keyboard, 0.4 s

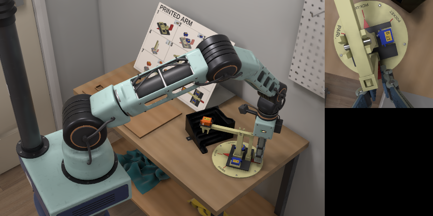R 329 1166 1138, -1 100 0, 33 0 95, 12. Base. Camera 1211, 0 64 77, 100 0 0

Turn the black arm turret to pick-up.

> a1 z15
